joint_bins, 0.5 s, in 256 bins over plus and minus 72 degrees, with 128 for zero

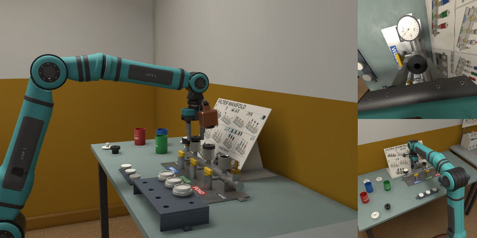R joints -5 13 86 0 80 88, 790 65 127, 0 0 -100, 99 13 0, 46. Camera 380 -1315 439, 24 96 -16, 97 -24 0

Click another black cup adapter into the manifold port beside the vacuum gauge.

128 128 130 128 126 128 84
